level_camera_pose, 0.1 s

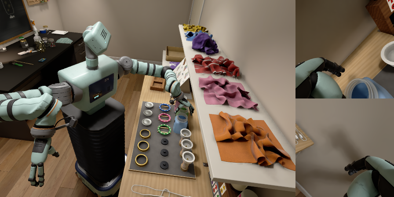R -284 531 291, 0 100 0, -9 0 -100, 81, tips 13 -10 103, 18 89 104, 3 90 105. L 275 682 768, 0 100 0, -100 0 8, 81, tips 13 10 103, 18 -89 104, 3 -90 105. Base. Camera 852, 4 61 79, 100 -7 0
R429633323500600500491500400081t500500500i500500500m500500500 L569671442500600500400500508081t500500500i500500500m500500500 B500500500

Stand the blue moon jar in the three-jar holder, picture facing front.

L569672443500600500400500508081
